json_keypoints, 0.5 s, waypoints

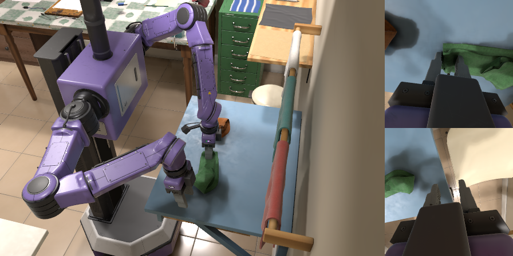R 429 -338 932, 17 -1 -99, -9 -100 0, 40. L 429 -22 795, 1 -5 -100, 17 -98 5, 30. Base. Camera 648 -963 1865, -21 69 -70, 97 26 -3
{"right": {"points": [408.4, -335.8, 1049.8, 431.7, -307.9, 931.7, 426.3, -367.2, 931.6]}, "left": {"points": [428.0, -16.8, 915.1, 433.3, -47.0, 796.4, 424.7, 2.0, 794.0]}, "base": [0.0, 0.0, 0.000]}

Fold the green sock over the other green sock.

{"right": {"points": [408.5, -335.9, 1049.9, 431.8, -307.9, 931.7, 426.4, -367.3, 931.6]}, "left": {"points": [430.3, -27.5, 914.4, 433.5, -48.5, 794.9, 427.2, -12.4, 794.0]}}
